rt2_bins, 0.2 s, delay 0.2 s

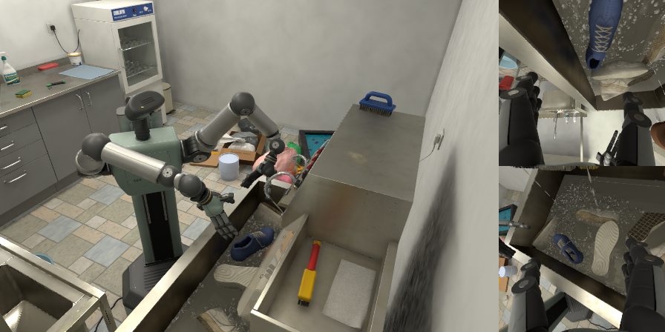R 534 271 445, -6 60 -79, 91 -29 -28, 126, tips 0 -75 145, 23 74 147, 0 74 147, -23 74 147. L 252 474 321, 32 -54 -77, 89 44 6, 126, tips 0 76 145, 23 -74 147, 0 -74 147, -23 -74 146. Camera 1465 24 1298, -79 27 -54, 31 95 1

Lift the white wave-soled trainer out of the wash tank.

0 135 124 109 120 131 111 0 128 128 128 128 128 128 128 128 128 128 128 128 124 127 137 128 128 128 0 128 128 128 128 128 128 128 128 128 128 128 128
